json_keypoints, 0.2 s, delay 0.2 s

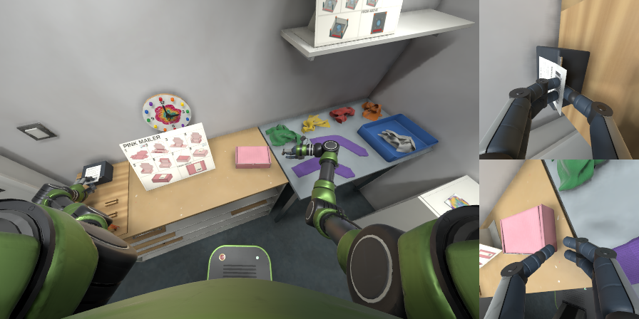R 649 -263 922, 37 45 -82, 2 -88 -47, 13, tips 0 -16 146, 12 15 147, -12 15 147. L 473 820 892, 80 29 -53, -50 -18 -85, 0, tips 0 9 144, 12 -7 146, -12 -7 146. Base. Camera 105 2 1686, 55 1 -83, 1 -100 0
{"right": {"points": [605.3, -316.1, 1020.1, 648.8, -248.0, 929.9, 649.6, -277.2, 914.3], "thumb": [0.0, -15.5, 145.7], "index": [11.5, 14.6, 146.5], "middle": [-11.5, 14.7, 146.5]}, "left": {"points": [377.2, 784.7, 955.3, 467.8, 817.7, 883.2, 477.8, 821.4, 900.2], "thumb": [0.0, 8.5, 144.4], "index": [11.5, -6.5, 146.3], "middle": [-11.5, -6.6, 146.2]}, "base": [0.0, 0.0, 0.000]}

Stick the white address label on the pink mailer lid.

{"right": {"points": [605.2, -316.0, 1020.2, 648.8, -247.7, 930.1, 649.5, -277.2, 914.3], "thumb": [0.0, -15.8, 145.8], "index": [11.5, 14.5, 146.8], "middle": [-11.5, 14.7, 146.8]}, "left": {"points": [356.0, 771.4, 1004.6, 454.9, 807.4, 946.1, 462.7, 810.1, 964.4], "thumb": [0.0, 0.3, 140.7], "index": [11.5, 0.9, 143.0], "middle": [-11.5, 2.1, 142.5]}, "base": [0.0, -0.1, 0.000]}
